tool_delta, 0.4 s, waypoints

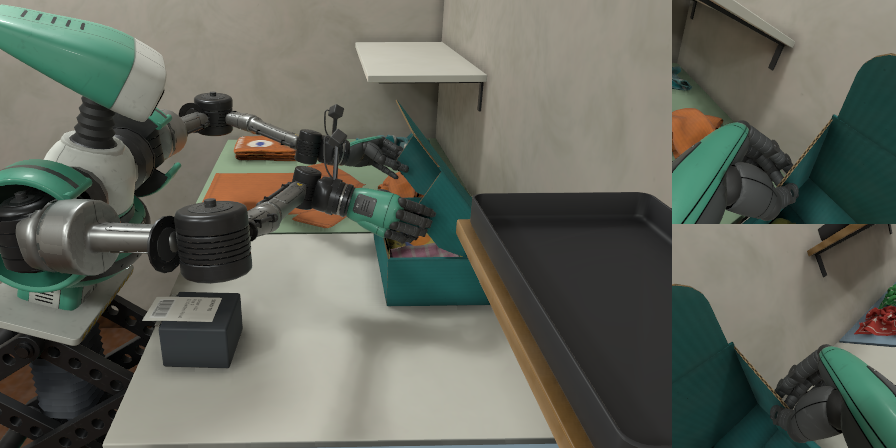R 158 433 1046, 83 40 39, 47 -15 -87, 1, tips 15 39 124, 21 57 126, 4 53 124, -12 55 121, -27 51 110. L 154 436 1343, 85 40 -35, -44 15 -89, 4, tips 15 -36 124, 22 -58 127, 4 -53 124, -12 -61 121, -27 -52 109. Base. Camera 1418, 0 40 92, 100 0 0

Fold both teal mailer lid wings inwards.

R499498503501499500499t502514495i498483494m501498499r500499499l500500500 L499501503499500500508t500505499i499495499m500494500r500494500l500494500 B500500500
